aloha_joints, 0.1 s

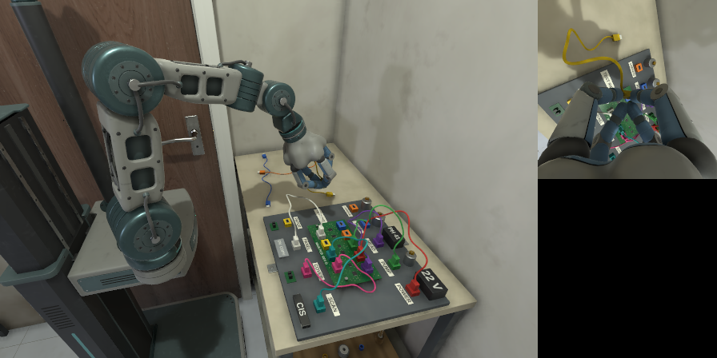R joints 68 -95 2 113 17 39 77, 534 -35 144, 46 -2 -89, 39 -89 22, 12, tips 0 -21 157, 18 0 156, 0 10 153, -10 0 153. Torso joints 544. Base. Camera 295 -598 562, 14 82 -56, 98 -20 -5
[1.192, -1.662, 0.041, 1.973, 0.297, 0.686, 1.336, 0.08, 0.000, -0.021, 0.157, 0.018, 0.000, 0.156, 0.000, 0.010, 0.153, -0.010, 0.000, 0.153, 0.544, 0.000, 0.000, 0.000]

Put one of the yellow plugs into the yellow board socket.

[1.248, -1.606, 0.027, 1.977, 0.207, 0.697, 1.642, 0.00, 0.000, -0.009, 0.151, 0.000, 0.000, 0.147, 0.000, 0.001, 0.148, -0.001, 0.000, 0.148, 0.544, 0.000, 0.000, 0.000]
